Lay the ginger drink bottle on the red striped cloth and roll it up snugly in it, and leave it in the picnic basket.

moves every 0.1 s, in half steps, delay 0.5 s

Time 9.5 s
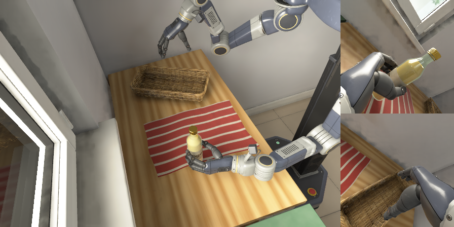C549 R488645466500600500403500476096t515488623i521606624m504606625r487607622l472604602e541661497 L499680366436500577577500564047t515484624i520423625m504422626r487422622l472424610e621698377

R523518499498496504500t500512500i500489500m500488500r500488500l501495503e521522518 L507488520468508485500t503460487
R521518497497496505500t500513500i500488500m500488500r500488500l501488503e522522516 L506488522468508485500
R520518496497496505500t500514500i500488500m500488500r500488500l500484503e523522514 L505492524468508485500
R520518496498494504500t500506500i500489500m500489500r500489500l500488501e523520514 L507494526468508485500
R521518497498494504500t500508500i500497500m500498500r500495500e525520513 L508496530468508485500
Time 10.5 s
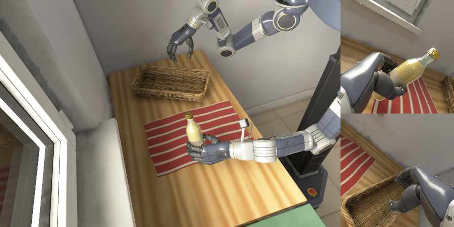C549 R494653465494600497405493470048t515515624i521577626m504578625r488578622l473579610e549669502 L501679374449544574584508553047t515484624i520423625m504422626r487422622l473425610e614697377

R521518497500494506500t499497500 L509506535470508484500t502460487i501523495
R521518497500496506500 L508510533468508485500
R521518497498496504500 L508512533468508485500
R520518496498496504500 L506514534468510485500
R520518496498496504500 L506516534468510485500
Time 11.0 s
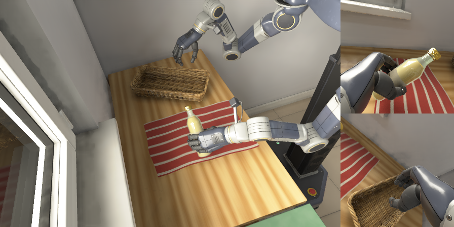C549 R499658464489599495406488467039t516520624i521573625m504575625r488576622l472579610e556676503 L503682383463571560589510544047t516484624i520423625m504422626r487422622l473425610e608696378

R520518496497494505500 L506518532468508485500
R521518497497494505500 L507518529470508484500
R521520497498496504500 L507518529470508484500
R520520496498496504500 L505522527468508485500
R520518496498496504500 L504524523470508487500
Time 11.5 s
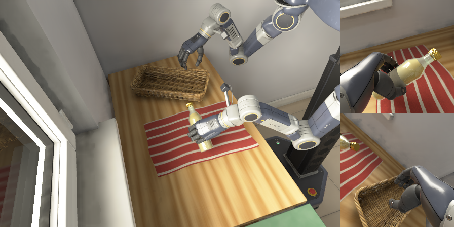C549 R504664463485599493409484463042t515519624i521575626m504575625r488576622l472578610e565683502 L505687391479590538594508534047t515484624i521423625m504422626r488422622l473425610e602694380

R520518496500496506500 L504524520470508487500
R522518494498494507500 L503520513479506489500
R523518496 L503514503
R520518496498496504500 L504508499
R520518496498496504500 L504510499t501466491i499519496m501512497r500505499
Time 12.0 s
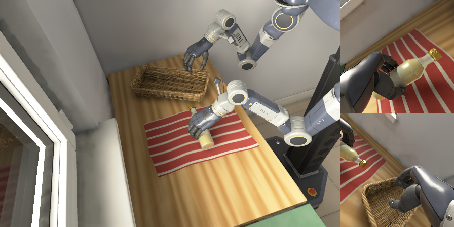C549 R508669462481598490411479459042t515519624i521575626m504575625r488576622l472578610e575689498 L507694398494599510597503525047t515484624i521423625m504422626r488422622l473425610e597691383

R520518496497496505500 L502506499t500485498i500508499m500505499r500502500
R520518496497496505500 Lt500501500i500499500m500499500r500499500l500499500
R514512498500496503500 Lt500502500i500498500m500498500r500498500l500498500
R506504498501498502500 L502502499500500500500t500502500i500497500m500497500r500496500l500496500
R502500499 Lt500503500i500496500m500496500r500496500l500495500
